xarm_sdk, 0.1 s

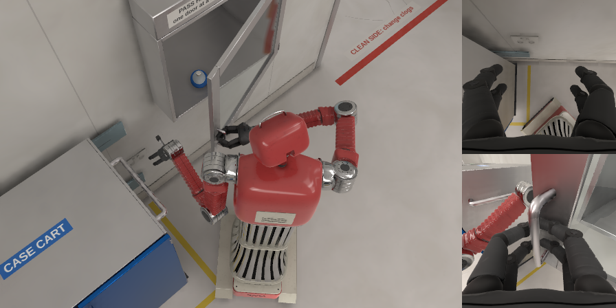R 274 245 1053, -15 96 -24, 99 15 0, 0, tips 18 -9 146, 18 5 146, -18 8 145, -18 -6 146. L 285 529 849, 35 35 -87, 71 -71 0, 118, tips 18 67 147, 18 -67 147, -18 -67 146, -18 67 147. Camera -668 158 2797, 45 2 -89, 7 -100 1
right.set_servo_cartesian([274.1, 244.6, 1053.3, -179.4, -75.9, 98.0])
right.set_gripper_position(0)
right.move_thumb(18.4, -8.8, 145.5)
right.move_index(18.4, 4.7, 145.6)
right.move_middle(-18.4, 7.7, 144.9)
right.move_ring(-18.4, -5.6, 145.5)
left.set_servo_cartesian([285.0, 529.5, 849.4, -179.9, -29.7, 44.9])
left.set_gripper_position(795)
left.move_thumb(18.5, 66.8, 146.6)
left.move_index(18.4, -67.1, 146.7)
left.move_middle(-18.4, -66.6, 146.5)
left.move_ring(-18.4, 66.6, 146.7)

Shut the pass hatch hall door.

right.set_servo_cartesian([299.3, 294.3, 1052.8, -179.2, -75.9, 93.0])
right.move_thumb(18.4, -7.4, 144.1)
right.move_index(18.4, 1.7, 144.5)
right.move_middle(-18.4, 5.8, 144.0)
right.move_ring(-18.4, -3.5, 144.4)
left.set_servo_cartesian([285.5, 529.2, 849.0, -179.7, -29.7, 44.8])
left.set_gripper_position(794)
left.move_thumb(18.4, 67.5, 146.7)
left.move_index(18.4, -66.6, 146.6)
left.move_middle(-18.4, -66.4, 146.6)
left.move_ring(-18.4, 66.6, 146.8)
